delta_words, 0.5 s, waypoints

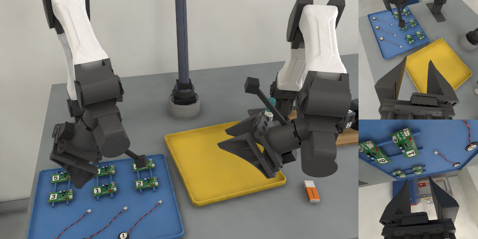R -224 552 548, -59 80 -11, 18 -1 -98, 48. L 99 455 566, -75 61 26, 39 8 92, 54. Camera 619, 0 58 81, 100 0 0

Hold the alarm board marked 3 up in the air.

R left 8 down 15 away 1 cw 1 tipleft 1 L left 1 up 1 tipaway 0
